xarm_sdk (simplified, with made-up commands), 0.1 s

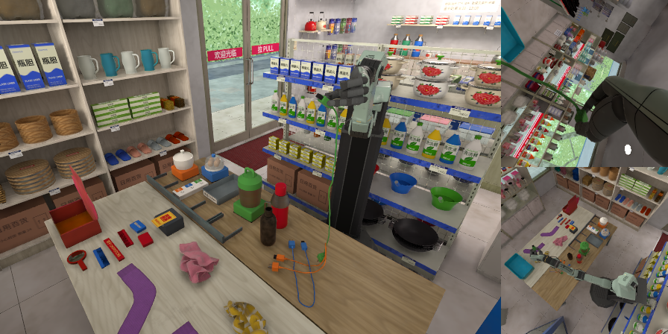R 921 -116 817, 63 -76 -17, 77 63 6, 10, tips 20 36 148, 21 76 150, 8 54 76, -14 52 68. Base. Camera 1729 -18 1043, -80 -34 -49, -39 92 -1
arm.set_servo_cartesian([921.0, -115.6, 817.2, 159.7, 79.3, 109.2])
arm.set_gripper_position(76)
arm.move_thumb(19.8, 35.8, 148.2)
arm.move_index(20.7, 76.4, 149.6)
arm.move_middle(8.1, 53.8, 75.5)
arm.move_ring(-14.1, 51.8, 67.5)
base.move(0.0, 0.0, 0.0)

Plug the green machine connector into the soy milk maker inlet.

arm.set_servo_cartesian([932.7, -94.4, 815.4, 157.3, 78.6, 107.7])
arm.set_gripper_position(0)
arm.move_thumb(22.9, 60.7, 140.2)
arm.move_index(24.6, 53.0, 141.1)
arm.move_middle(8.1, 53.5, 75.8)
arm.move_ring(-14.1, 51.8, 67.6)
